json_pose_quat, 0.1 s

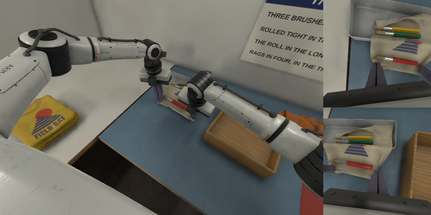R 571 78 24, 36 3 -93, -18 -98 -10, 2. L 600 258 22, 9 -10 -99, 10 -99 11, 2. Base. Head 25 48. Camera 142 33 524, 61 28 -74, 42 -91 0
{"right": {"position": [0.571, 0.078, 0.024], "rotation": [0.035, -0.978, 0.100, -0.180], "gripper": 0.002}, "left": {"position": [0.600, 0.258, 0.022], "rotation": [0.054, 0.996, 0.051, 0.040], "gripper": 0.002}, "base": [0.000, 0.000, 0.000], "head": [0.438, 0.838]}

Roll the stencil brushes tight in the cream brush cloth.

{"right": {"position": [0.561, 0.079, 0.024], "rotation": [0.038, -0.980, 0.097, -0.171], "gripper": 0.004}, "left": {"position": [0.588, 0.259, 0.022], "rotation": [0.056, 0.997, 0.037, 0.035], "gripper": 0.004}, "head": [0.441, 0.837]}
